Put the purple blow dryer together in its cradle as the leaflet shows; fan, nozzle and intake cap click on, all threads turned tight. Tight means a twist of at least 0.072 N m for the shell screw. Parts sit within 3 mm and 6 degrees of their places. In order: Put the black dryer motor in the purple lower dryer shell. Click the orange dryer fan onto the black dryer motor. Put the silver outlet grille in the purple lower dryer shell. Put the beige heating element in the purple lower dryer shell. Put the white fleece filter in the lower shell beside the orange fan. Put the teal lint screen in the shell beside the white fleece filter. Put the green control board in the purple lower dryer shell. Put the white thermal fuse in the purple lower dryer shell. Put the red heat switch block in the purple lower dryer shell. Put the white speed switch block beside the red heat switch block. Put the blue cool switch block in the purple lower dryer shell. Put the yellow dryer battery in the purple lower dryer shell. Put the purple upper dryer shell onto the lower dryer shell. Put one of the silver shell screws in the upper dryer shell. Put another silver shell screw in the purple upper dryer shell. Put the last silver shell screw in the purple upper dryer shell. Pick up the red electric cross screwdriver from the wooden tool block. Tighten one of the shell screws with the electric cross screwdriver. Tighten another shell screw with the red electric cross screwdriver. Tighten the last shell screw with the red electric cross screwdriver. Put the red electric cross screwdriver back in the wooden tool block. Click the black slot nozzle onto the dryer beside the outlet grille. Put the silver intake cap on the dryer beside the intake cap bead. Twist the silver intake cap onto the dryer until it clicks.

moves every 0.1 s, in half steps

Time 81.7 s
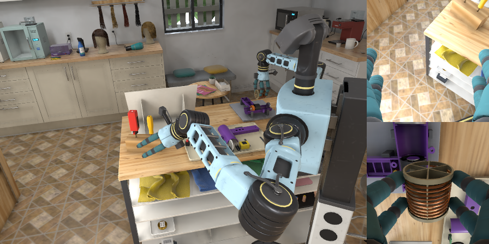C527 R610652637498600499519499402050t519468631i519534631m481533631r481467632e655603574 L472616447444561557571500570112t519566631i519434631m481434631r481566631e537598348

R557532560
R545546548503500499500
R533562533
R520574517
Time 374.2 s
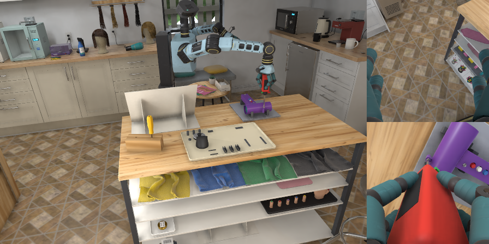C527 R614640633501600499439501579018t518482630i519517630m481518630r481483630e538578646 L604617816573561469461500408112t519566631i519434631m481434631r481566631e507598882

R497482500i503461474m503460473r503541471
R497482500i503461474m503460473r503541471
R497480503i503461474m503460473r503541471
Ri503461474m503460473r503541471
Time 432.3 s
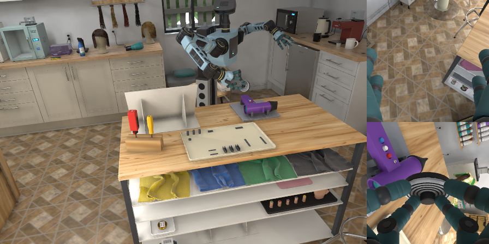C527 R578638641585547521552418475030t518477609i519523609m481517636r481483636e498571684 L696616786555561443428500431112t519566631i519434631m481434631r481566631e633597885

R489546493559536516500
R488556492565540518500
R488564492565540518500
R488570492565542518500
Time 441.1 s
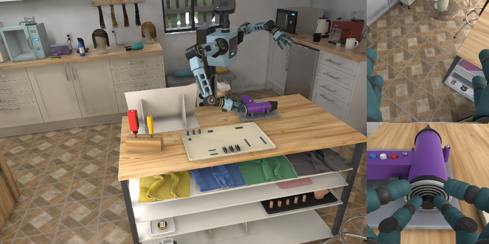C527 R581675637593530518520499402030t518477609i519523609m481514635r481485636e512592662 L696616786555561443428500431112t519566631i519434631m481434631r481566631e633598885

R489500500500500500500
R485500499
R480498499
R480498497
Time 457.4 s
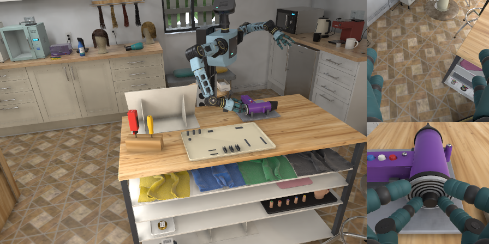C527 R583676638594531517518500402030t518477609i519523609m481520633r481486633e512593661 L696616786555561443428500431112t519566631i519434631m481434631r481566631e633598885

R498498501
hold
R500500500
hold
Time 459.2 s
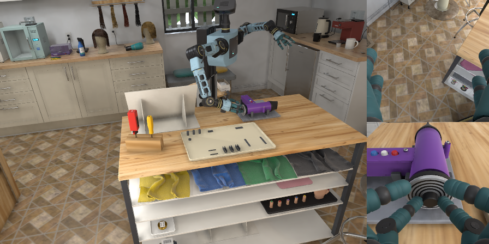C527 R580677638594530517518500402030t518477609i519523609m481520633r481486633e512593661 L696616786555561443428500431112t519566631i519434631m481434631r481566631e633598885

R510498503
R510498503
R508498504
R506498504
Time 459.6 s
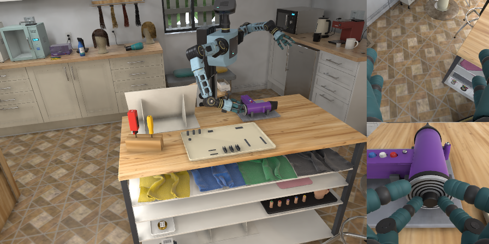C527 R581676638594530517518500402030t518477609i519523609m481520633r481486633e512593661 L696616786555561443428500431112t519566631i519434631m481434631r481566631e633598885

R506498504
hold
R505500502
R505500502
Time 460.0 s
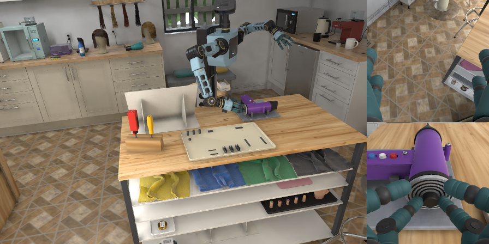C527 R582676638594530517518500402030t518477609i519523609m481520633r481487633e512593661 L696616786555561443428500431112t519566631i519434631m481434631r481566631e633598885

hold
hold
R508498504
R512498504
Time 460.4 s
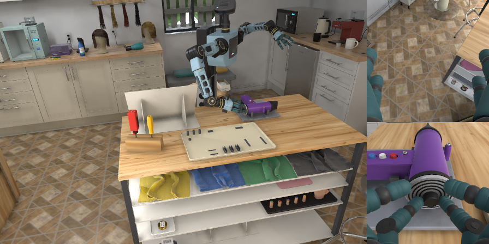C527 R582676638594530517518500402030t519477609i519523609m481521634r481487633e512593661 L696616786555561443428500431112t519566631i519434631m481434631r481566631e633598885

R515498505r500507498
R517498506
R519498506m500490497r500505499
R524498506
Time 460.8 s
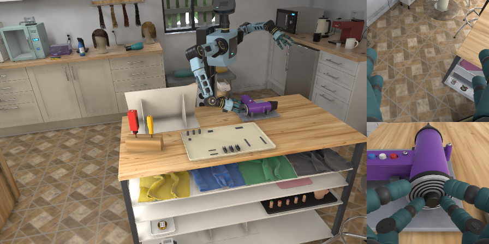C527 R583676638594531517518500402030t518477609i519523609m481522634r481489632e512593661 L695616786555561443428500431112t519566631i519434631m481434631r481566631e633598885

R526498507
R530498506
R533498507
R537498507
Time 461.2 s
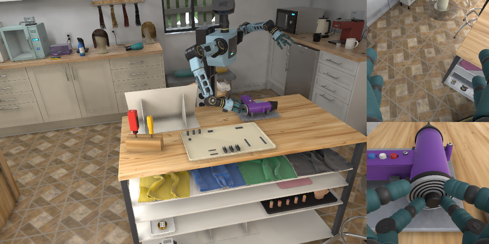C527 R583677638593532517518500402030t518477609i519523609m481523634r481490631e512593661 L695616786555560443428500431112t519566631i519434631m481434631r481566631e633598885

hold
hold
hold
hold
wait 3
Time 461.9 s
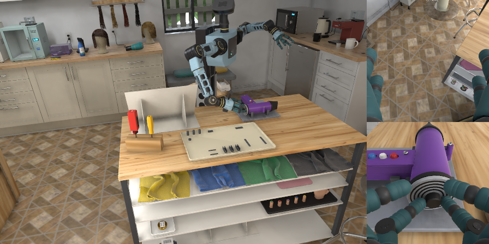C527 R583677639593532518518500402030t518477609i519523609m481524634r481490630e512592661 L695616786555560443428500431112t519566631i519434631m481434631r481566631e633598885

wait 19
R536498506501502491500
R536498504
R536498504501502491500
R536496504501502491500
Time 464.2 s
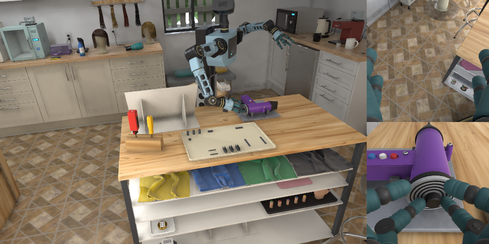C527 R583677639593531517518500402030t518477609i519523609m481523634r481490630e512593661 L695616786555560443428500431112t519566631i519434631m481434631r481566631e633598885

hold
hold
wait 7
R532498505
R527498505
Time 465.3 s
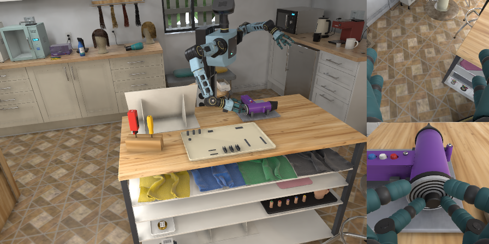C527 R583677638594530518518500402030t518477609i519523609m481523634r481489630e513593661 L695616786555560443428500431112t519566631i519434631m481434631r481566631e633598885

R522498502
R518498502
R513498501
R509498501
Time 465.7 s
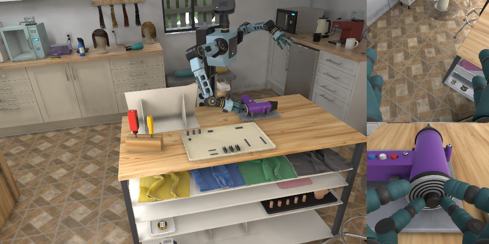C527 R583676638594530518518500402030t518477609i519523609m481523633r481489631e513593661 L695616786555561443428500431112t519566631i519434631m481434631r481566631e633598885

R506498500
R502498499
R498498501
R494498500r500505499
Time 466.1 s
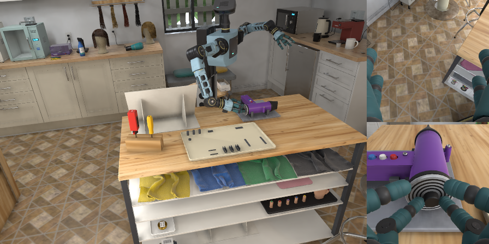C527 R582676638594529518518500402030t518477609i519523609m481522633r481488632e513593661 L696616786555561443428500430112t519566631i519434631m481434631r481566631e633598885

R489498500r500506499
R487498499m500491498
R484500497m500492498r500507498
R484500497
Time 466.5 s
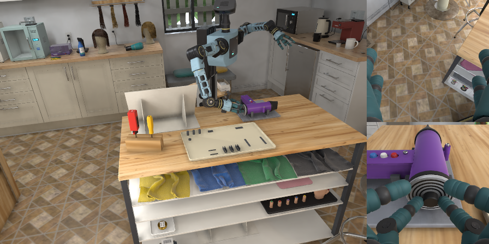C527 R580676638594528517518500402030t518477609i519523609m481520633r481487633e513593661 L696616786555561443428500431112t519566631i519434631m481434631r481566631e633598885

hold
hold
hold
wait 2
R501498504501498497500
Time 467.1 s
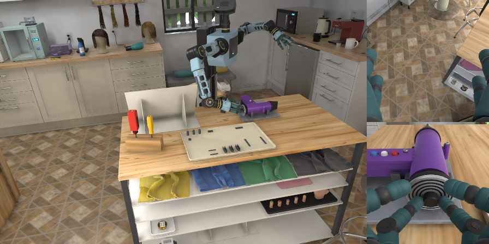C527 R579676637595528517518500402030t518477609i519523609m481520633r481487633e513593661 L696616786555561443428500431112t519566631i519434631m481434631r481566631e633598885

R504500505500498496500
R504500505502498495500
R504500505
R503498503
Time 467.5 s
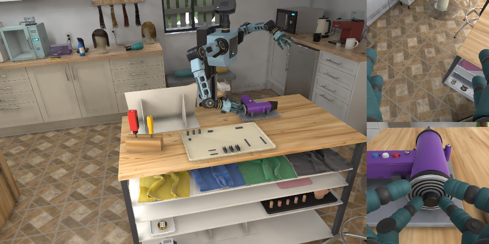C527 R580677638595526518519500402030t518477609i519523609m481520633r481487633e513595660 L696616786555561443428500431112t519566631i519434631m481434631r481566631e633598885

R503498503
hold
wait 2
R501500502
R503500501
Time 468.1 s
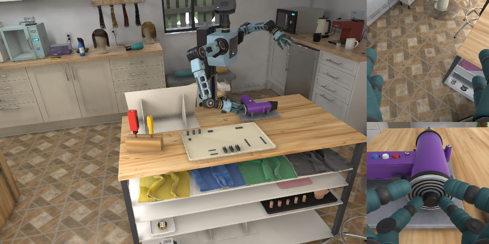C527 R580676638595525518519501402030t518477609i519523609m481520633r481487633e513595660 L696616786555561443428500431112t519566631i519434631m481434631r481566631e633598885

R503498503
R505498502
hold
R505498502
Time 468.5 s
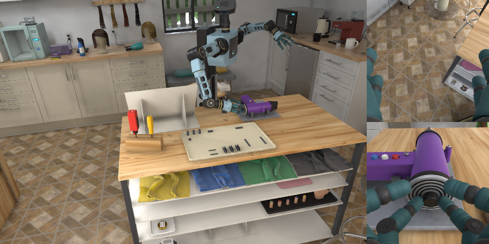C527 R581677638595525518519501402030t518477609i519523609m481520633r481487633e513595660 L696616786555561443428500431112t519566631i519434631m481434631r481566631e633598885

hold
R505500502
hold
hold
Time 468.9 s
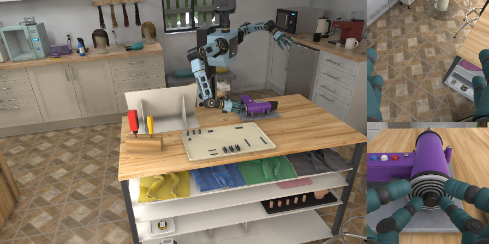C527 R582677638595525518519501402030t518477609i519523609m481520633r481487633e514595660 L696616786555561443428500431112t519566631i519434631m481434631r481566631e633598885

hold
hold
R503498503
R508498504
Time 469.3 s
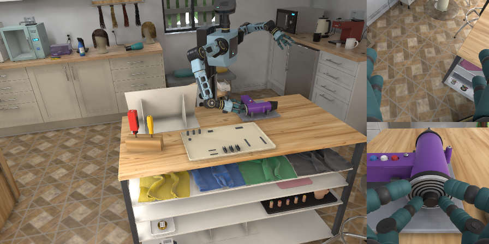C527 R582677638595525518519501402030t518477609i519523609m481520633r481487633e514595660 L696616786555561443428500431112t519566631i519434631m481434631r481566631e633598885

R510498505
R512498504
R514498503
R518498504
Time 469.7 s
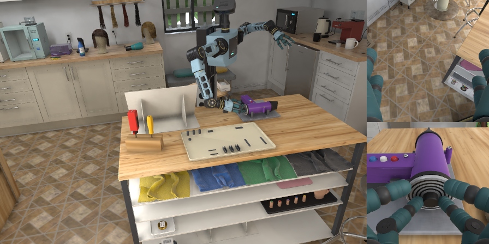C527 R583677638595526518518501402030t518477609i519523609m481520633r481487633e513595660 L696616786555561443428500431112t519566631i519434631m481434631r481566631e633598885

R521498505
R524498506
R528500507
R531500508
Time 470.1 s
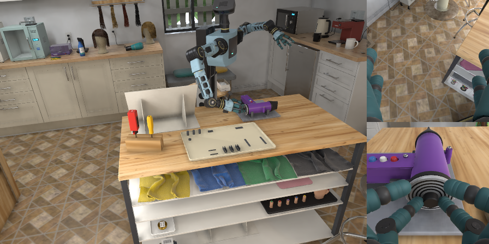C527 R583677639595527518518500402030t518477609i519523609m481520633r481487633e513595660 L695616786555560443428500431112t519566631i519434631m481434631r481566631e633598885

hold
hold
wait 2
R530500506500498496500
hold
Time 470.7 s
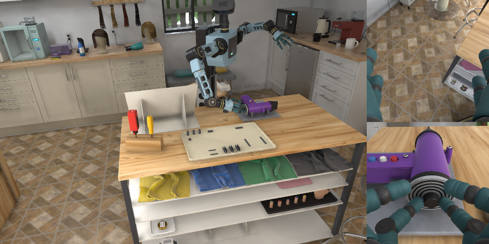C527 R583677639595527518518500402030t518477609i519523609m481521633r481487632e513594660 L695616786555560443428500431112t519566631i519434631m481434631r481566631e633598885

hold
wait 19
R528500507
R523500504
R518500504
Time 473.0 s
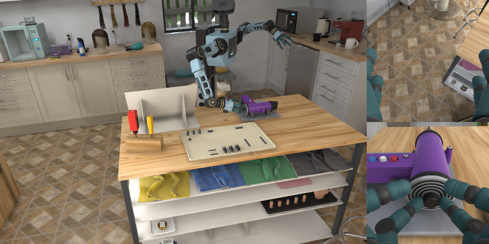C527 R583677639595527518519500402030t518477609i519523609m481521632r481487632e513594660 L695616786555560443428500431112t519566631i519434631m481434631r481566631e633598885

R514498503
R510498503
R505498502
R501500502
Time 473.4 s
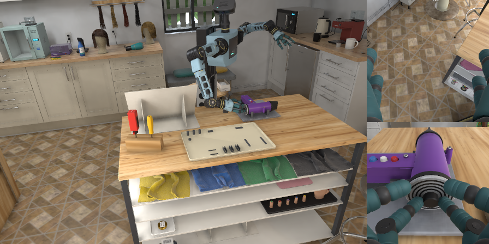C527 R583677639595526518519500402030t518477609i519523609m481520633r481487633e514595660 L696616786555561443428500430112t519566631i519434631m481434631r481566631e633598885

R498500501
hold
hold
hold
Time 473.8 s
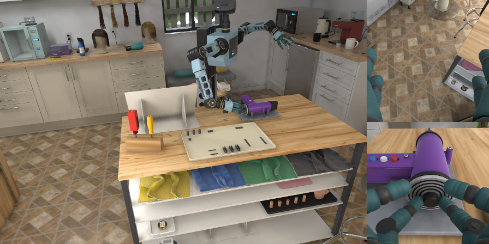C527 R583677638595525519519500402030t518477609i519523609m481520633r481487633e514595660 L696616786555561443428500431112t519566631i519434631m481434631r481566631e633598885

R494498500
R489498500
R487498499
R487500499
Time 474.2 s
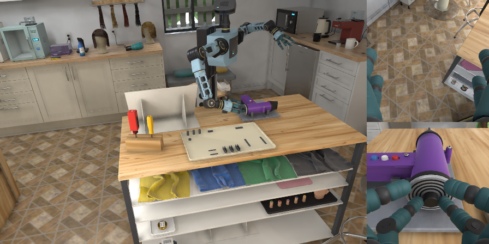C527 R582676638595525519519500402030t518477609i519523609m481521633r481487633e514595660 L696616786555561443428500431112t519566631i519434631m481434631r481566631e633598885

R485500499
R485500499
hold
R494498500
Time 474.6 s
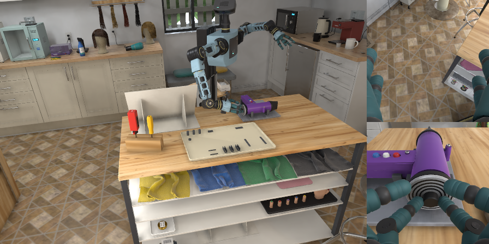C527 R580677638595525518519500402030t518477609i519523609m481521633r481487633e514595660 L696616786555561443428500431112t519566631i519434631m481434631r481566631e633598885

hold
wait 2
R501498502
R503498503
R506498504
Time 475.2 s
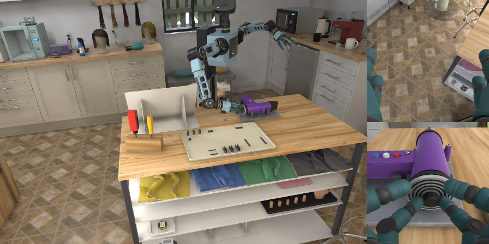C527 R580676638595525519519500402030t518477609i519523609m481521633r481487633e513595660 L696616786555561443428500431112t519566631i519434631m481434631r481566631e633598885

hold
R503500503
hold
hold
hold
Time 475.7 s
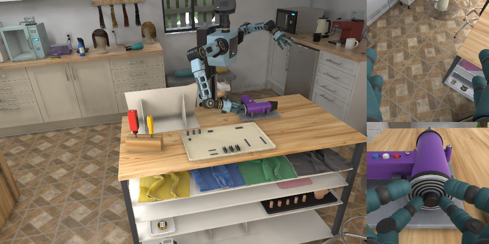C527 R580677638595525519519500402030t518477609i519523609m481521633r481487633e514595660 L696616786555561443428500431112t519566631i519434631m481434631r481566631e633598885

R501498502
R503498501
R504498500
R505500502
hold
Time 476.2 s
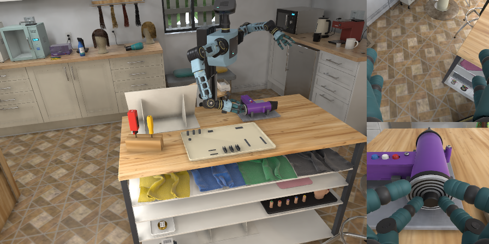C527 R581677638595525519519500402030t518477609i519523609m481521633r481487633e514595660 L696616786555561443428500431112t519566631i519434631m481434631r481566631e633598885

R503500503
R503498503
R505498502
hold
